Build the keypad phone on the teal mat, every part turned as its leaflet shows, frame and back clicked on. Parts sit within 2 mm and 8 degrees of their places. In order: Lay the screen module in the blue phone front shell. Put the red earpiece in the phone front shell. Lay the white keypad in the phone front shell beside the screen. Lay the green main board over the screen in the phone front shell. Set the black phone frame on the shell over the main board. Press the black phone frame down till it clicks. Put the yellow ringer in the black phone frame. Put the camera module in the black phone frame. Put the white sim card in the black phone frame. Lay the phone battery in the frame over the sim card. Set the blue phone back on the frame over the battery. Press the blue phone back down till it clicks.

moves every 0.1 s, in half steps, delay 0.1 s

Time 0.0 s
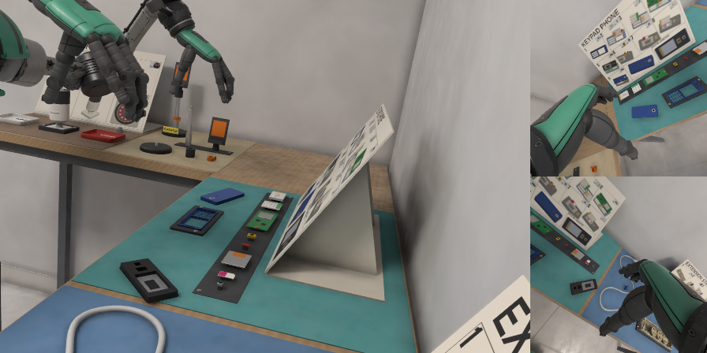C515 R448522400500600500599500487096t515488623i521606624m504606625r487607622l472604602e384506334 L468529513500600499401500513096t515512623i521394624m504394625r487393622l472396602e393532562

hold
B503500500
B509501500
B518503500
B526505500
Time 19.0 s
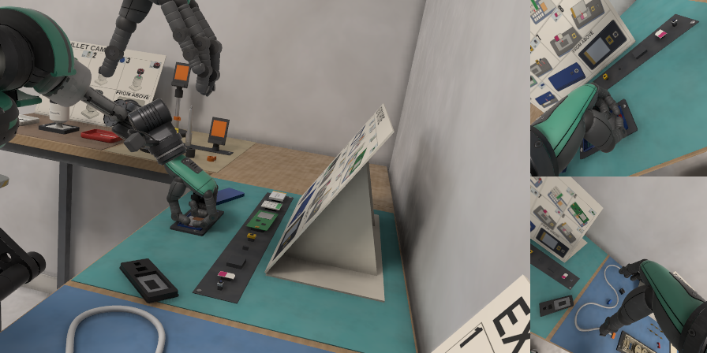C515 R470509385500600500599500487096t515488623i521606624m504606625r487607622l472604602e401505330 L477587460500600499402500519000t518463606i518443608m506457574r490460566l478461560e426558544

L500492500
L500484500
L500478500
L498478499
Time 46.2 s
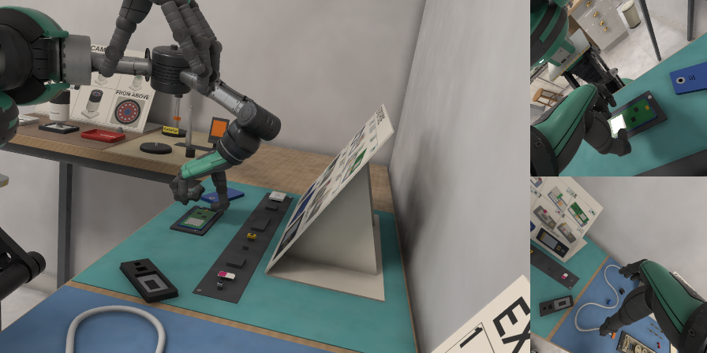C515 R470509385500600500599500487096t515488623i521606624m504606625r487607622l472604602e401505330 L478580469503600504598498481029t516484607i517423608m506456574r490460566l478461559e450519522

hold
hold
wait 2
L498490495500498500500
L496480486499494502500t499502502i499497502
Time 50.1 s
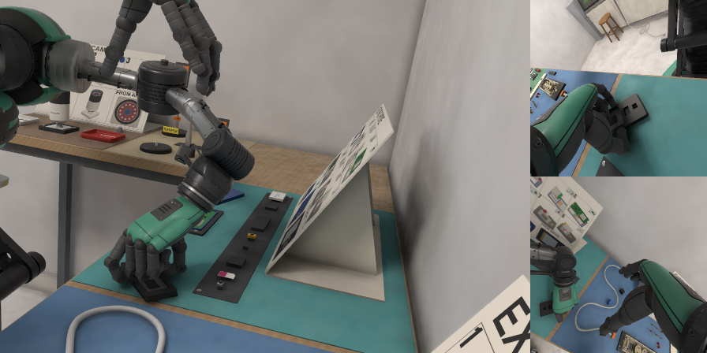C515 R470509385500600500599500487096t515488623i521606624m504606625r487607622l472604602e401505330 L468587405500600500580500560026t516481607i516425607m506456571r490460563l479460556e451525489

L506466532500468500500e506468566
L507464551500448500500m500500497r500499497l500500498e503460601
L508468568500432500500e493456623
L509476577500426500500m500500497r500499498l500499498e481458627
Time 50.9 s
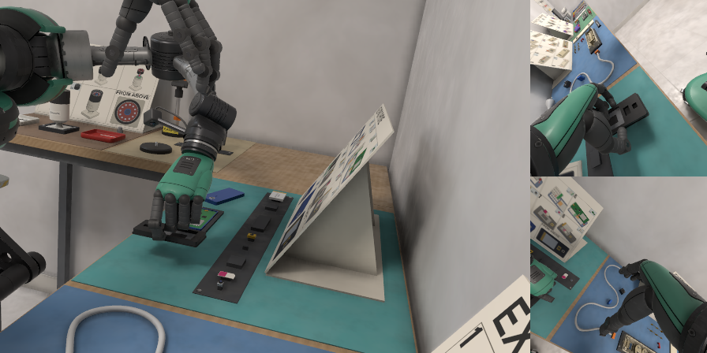C515 R470509386500600500599500487096t515488623i521606624m504606625r487607622l472604602e401505330 L472577427500600500516500599026t516481607i516425607m506456564r490459557l478459552e447510526

L509496575499422502500r499499499e450438559
L507498575499422502500e453464555
L506502574499424502500e456496559
L509504575502422501500e461514556
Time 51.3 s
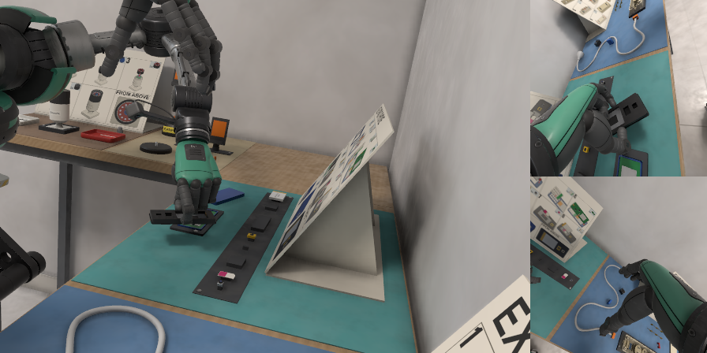C515 R470509385500600500599500487096t515488623i521606624m504606625r487607622l472604602e401504330 L474576442499600499462501592026t516481607i516425607m506455563r490458556l478459551e437499540

L513508577502422501500e466520547
L514506575500422500500e471512534
L510514574500424500500e477516530
L509518565502434501500e488534521
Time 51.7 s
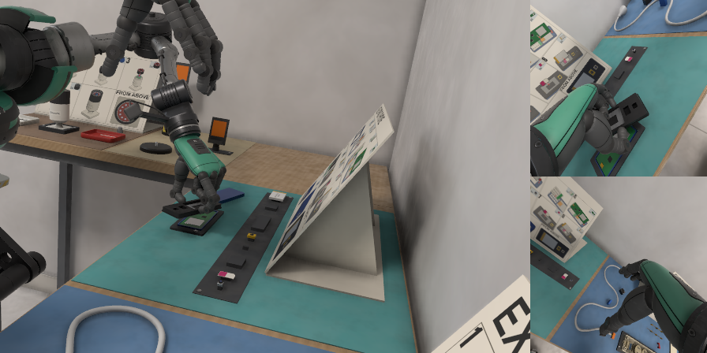C515 R470509386500600500599500487096t515488623i521606624m504606625r487607622l472604602e401504330 L477577458499600498419501559026t516481607i516425607m506455563r490458555l478459551e430502551

L509524552502446501500
L507524534502464501500
L504520518502480501500
L502512507
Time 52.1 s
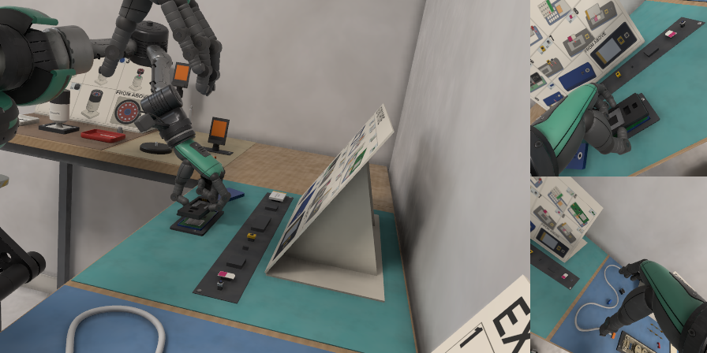C515 R470509386500600500599500487096t515488623i521606624m504606625r487607622l472604602e401505330 L478581468500600497403501526026t516481607i516425607m506455563r490458555l478459551e427508555

hold
hold
hold
L499504502
L499510504501498503500
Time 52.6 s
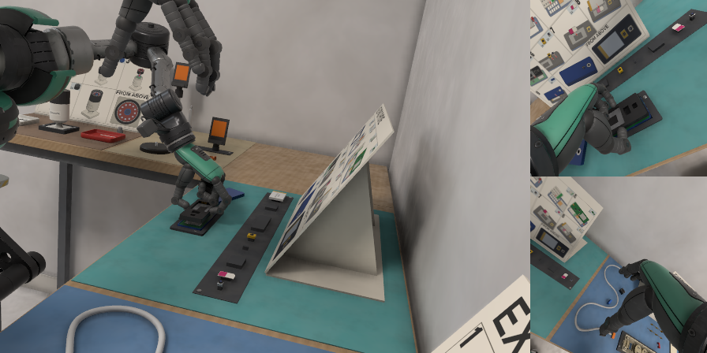C515 R470509385500600500599500487096t515488623i521606624m504606625r487607622l472604602e401505330 L479583470500600498402500520026t516481607i516425607m506455563r490458555l478459551e428509554

L499512502
L500510500499500502500t500494498i501506499
L498506499t500498500i500502500
Lt500501500i500499500
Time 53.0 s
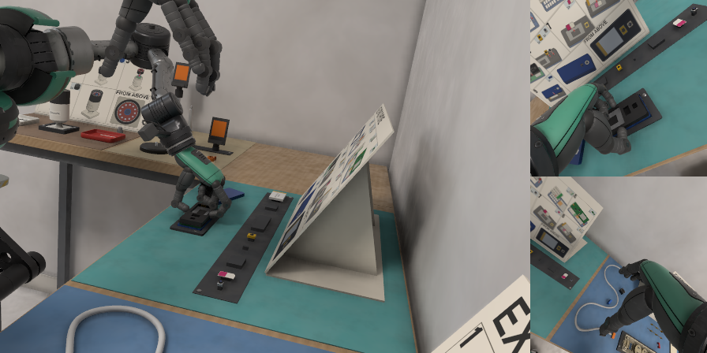C515 R470509385500600500599500487096t515488623i521606624m504606625r487607622l472604602e401505330 L479585470499600498402499520026t516481607i516425607m506455563r490458555l478459551e429509554

Lt499502500i500499500
L500500500i500498500
Lt500503502i500498501
Li499498501m500500501r500500501
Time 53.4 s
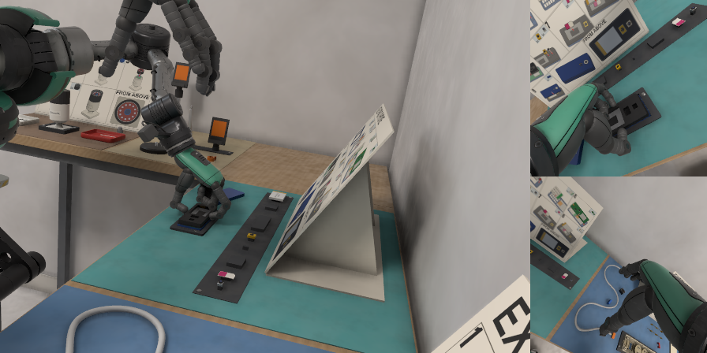C515 R470509385500600500599500487096t515488623i521606624m504606625r487607622l472604602e401505330 L478585470499600498402499520029t516483607i516423607m506455563r490458555l478459551e429510554

Lt500502501m500501505r500503503l500501501
Lm500500506r500502506l501502505
Li500499500m500500506r500501504l500501504
Lm500500506r500500506l501501506
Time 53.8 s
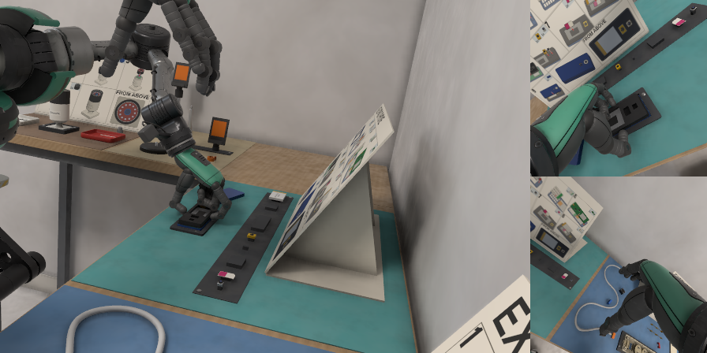C515 R470509386500600500599500487096t515488623i521606624m504606625r487607622l472604602e401505330 L479585470499600498402499520032t516486609i516422608m506456567r490460559l478460552e429510554

Lm500501505r500499504
Lr500499503l501501504
L500496500r500500502l500500502
L499486497
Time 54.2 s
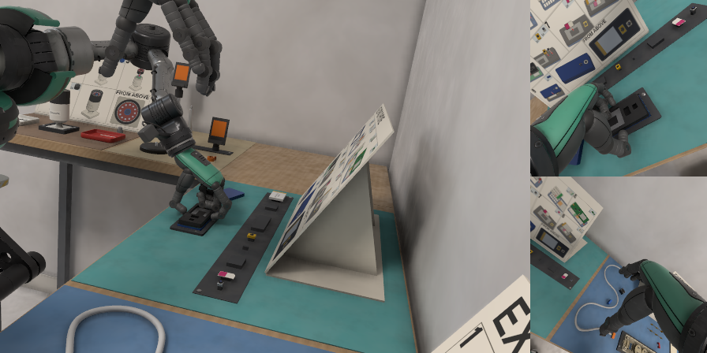C515 R470509385500600500599500487096t515488623i521606624m504606625r487607622l472604602e401505330 L479585470499600498402499520032t516486609i516421608m506457574r490459565l479461559e429510554

L499476496501500498500t500497498i500503499
L499480491t501492498i501508499
L498490487503500499500t501489498i501512499
L498498487503500497500t501495499i501505500
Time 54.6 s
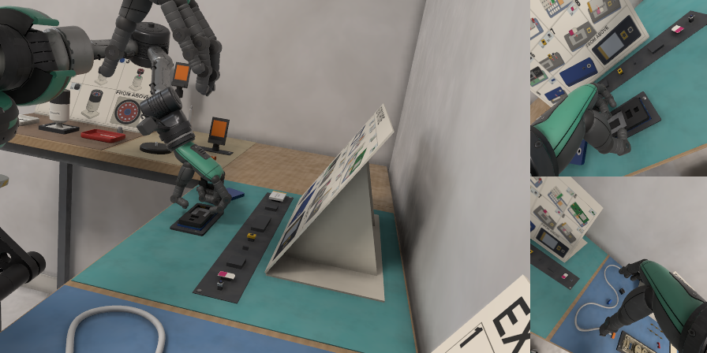C515 R470509386500600500599500487096t515488623i521606624m504606625r487607622l472604602e401505330 L478582469499600498402500520027t516482607i516424608m506457574r490460566l478461560e428508554

L500502489i500505500
L500506494
L499508497t500499500
L498512499t500497500i500501500
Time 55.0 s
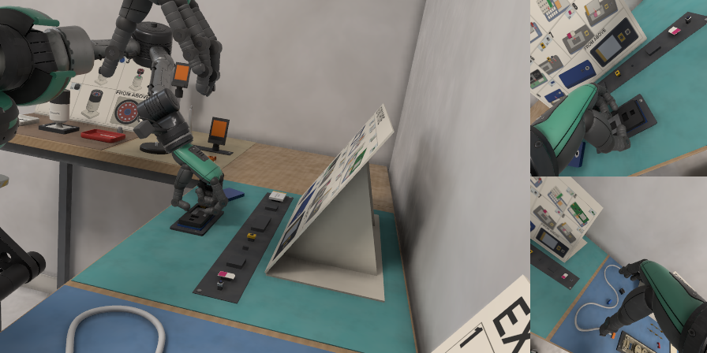C515 R470509385500600500599500487096t515488623i521606624m504606625r487607622l472604602e401505330 L478583467501600500402501520017t517477606i517433608m506457574r490460566l478461560e431508552

L500516500t500496500
L500520500t500497499i501504499l501500499
L497524501t501493498i502508497m500500497r500500497l501500497
L497530501t501489497i502511496e506504494
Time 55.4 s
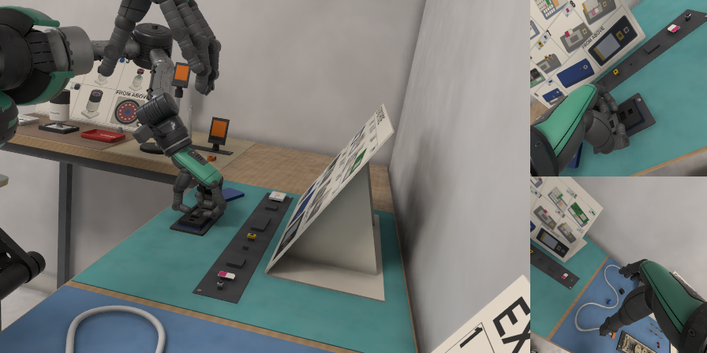C515 R470509386501600500599499487096t515488623i521606624m504606625r487607622l472604602e401505330 L478584467502600499402502520013t516474605i518435606m506457574r490460566l479461559e431509551

L499532502i501508498m500500497r500500497l501500497
L501530503t501496501i499501501m500500497r500500497l501500497
Lt501500503i499497503m500500497
Lt501502504i499495504m500500497r500500497l500500498
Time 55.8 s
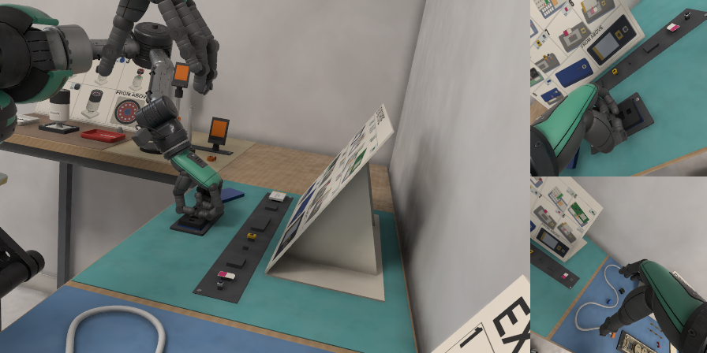C515 R469509385501600500599499487096t515488623i521606624m504606625r487607622l472604602e401504330 L478586467502600499402502520001t516466601i519443602m506457570r490460562l479461556e432509551

L499524504t501504505i498494505m500500497r500499497l500500498
L499514504i498493505l500499499
L499502504t501505505m500499499r500498499
L499492504t501506505m500499501r500499501l500499501
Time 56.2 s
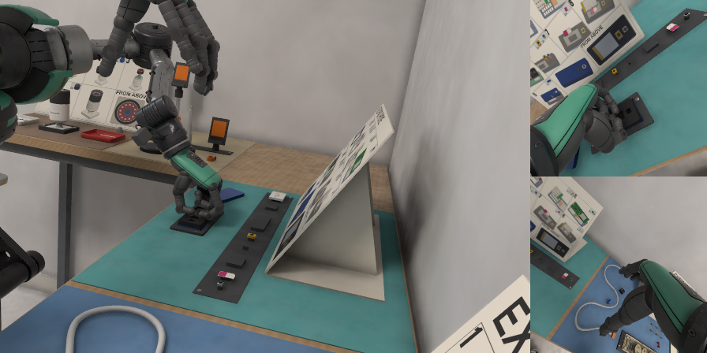C515 R470509385501600500599499487096t515488623i521606624m504606625r487607622l472604602e401504330 L478585467502600499402502520001t517465601i519442602m507457566r490459558l479461553e432509551

L499482502i499495503m500500503r500500503l500500502
L499478502i499497502m500500503l500500503
L498478499t500503500i500497501m500500506r500500502l500501502
L498486499t500502500i500498501m500500506r500500502l500500502
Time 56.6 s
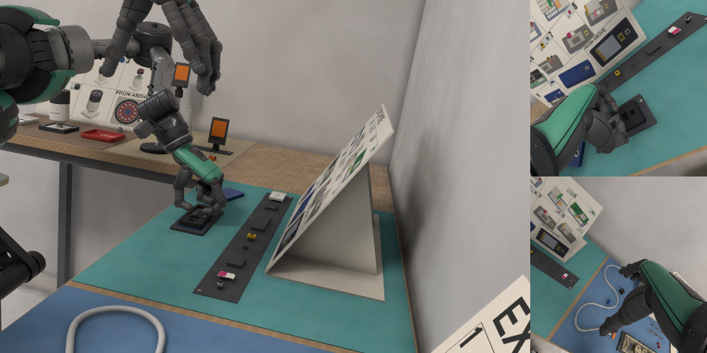C515 R470509386500600500599500487096t515488623i521606624m504606625r487607622l472604602e401504330 L478582467501600499402501520010t518471606i518435607m507456568r490459561l479460555e431508552

L500494500l500500502
Lr500500502
Lr500500502l500500502
hold
Lr500500502
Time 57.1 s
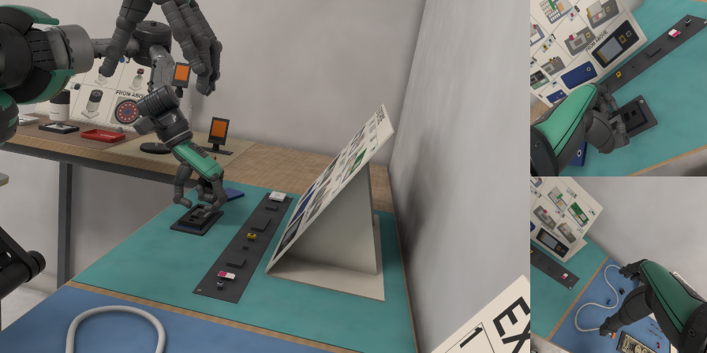C515 R470509386500600500599500487096t515488623i521606624m504606625r487607622l472604602e401504330 L478581467501600499402501520013t518472606i518433608m507456574r490459564l478460558e430507552

L503494499r500501501
L505484498r500501501l501501501
L520474490t500499500i500502499
L543468479t500493498i501507497m500500498r500500499l501500499e518478473
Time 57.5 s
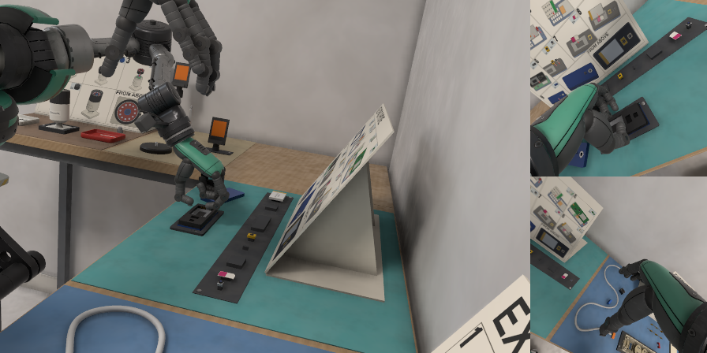C515 R470509386500600500599500487096t515488623i521606624m504606625r487607622l472604602e401504330 L479579467501600499402501520013t518472606i518433608m507456574r490460566l479461559e430507552

L571472466t500498500i500502500m499500500r499500500l500500499e536478451
L599488454t501493498i501506498m500500498r500500499l500500498e551488435
L602508451t500502501i500498501m500500501r500500501l500500501e551498429
L587526459
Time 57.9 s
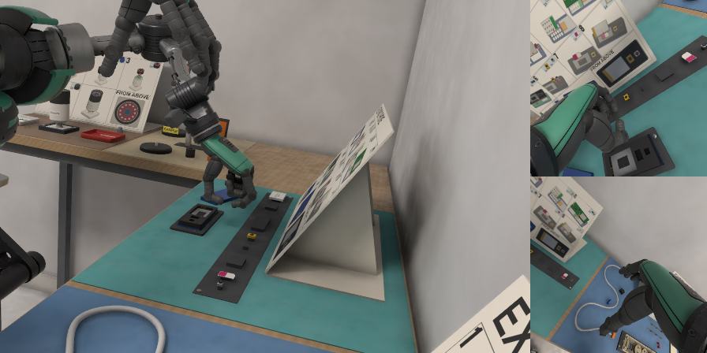C515 R470509385500600500599500487096t515488623i521606624m504606625r487607622l472604602e401504330 L495575459500600500402500520004t518467605i518439606m506456573r490460565l479461558e437503543

L558534474i499497502
L530532487
L510522495
hold
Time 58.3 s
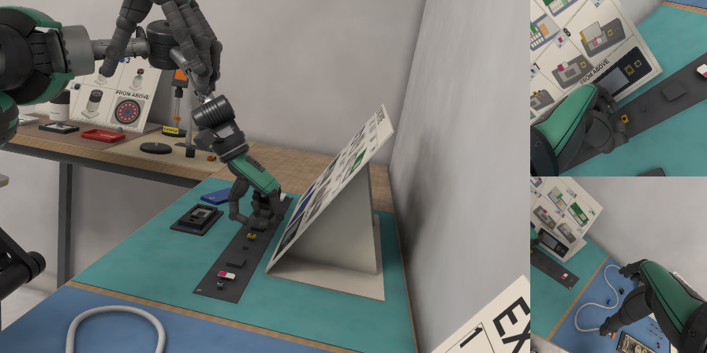C515 R470509385500600500599500487096t515488623i521606624m504606625r487607622l472604602e401504330 L506581453500600500402500520009t518470606i518436608m506456574r490460566l479461560e444506532

hold
L499500502
hold
hold
L500508500
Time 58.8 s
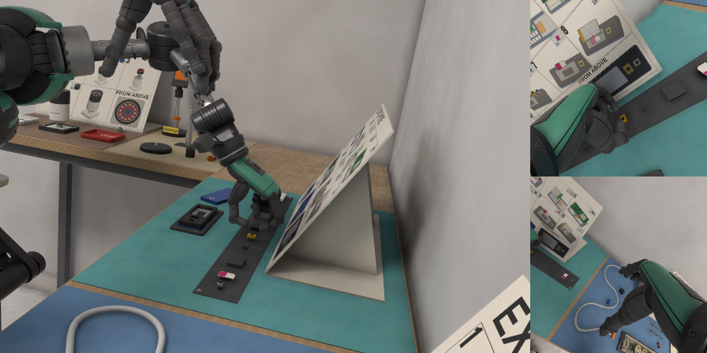C515 R470509385500600500599500487096t515488623i521606624m504606625r487607622l472604602e401505330 L506582453501600499402501520009t518470606i518436608m506456574r490460566l479461560e444507532

L500514500
L500514500
L500510500t500498500i501503500
Lt500495500i501505500
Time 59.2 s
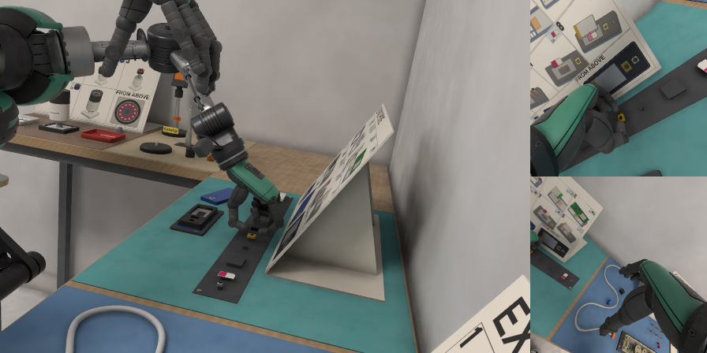C515 R470509385500600500599500487096t515488623i521606624m504606625r487607622l472604602e401505330 L506584453501600499402501520009t518470606i518436608m506456574r490460566l479461560e444508532

Li501505500
Li500505500
L500500500t500499500i500501500
Lt500501499i500502498m500500499r500500499l500500499
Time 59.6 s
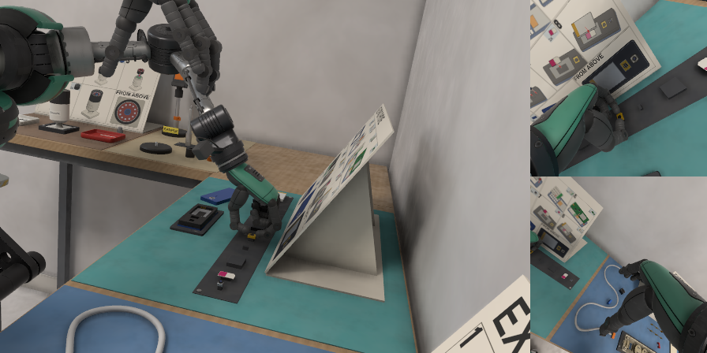C515 R470509385500600500599500487096t515488623i521606624m504606625r487607622l472604602e401505330 L506585453501600499402501520003t518466607i518440609m506456574r490460566l479461560e445508532

L500500500t501499498i501504497m500500497r500500497l500500497
L497492501t500498498l501500497
L493482502t500496498m500500497r500500497
L473468510i500504499m500500497r500500497l501499498
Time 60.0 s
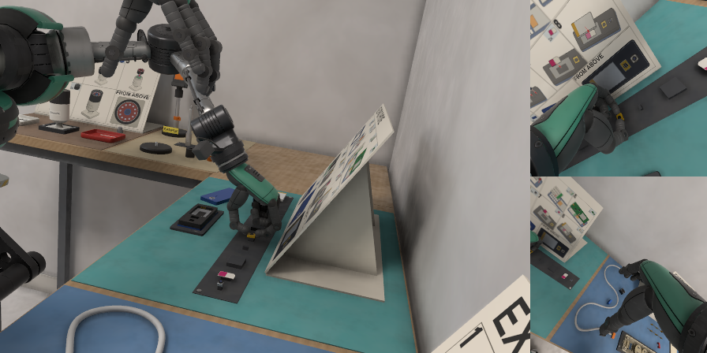C515 R470509385500600500599500487096t515488623i521606624m504606625r487607622l472604602e401505330 L506584453501600499402501520004t518467606i519441607m506456572r490460564l479461557e444508532

L448460520500502500500m500500497l500500498e475476536
L414464533m500500497r500500497l500500498e460474558
L390478542m500500497r500500497l500500498e448488569
L394500541e453504562
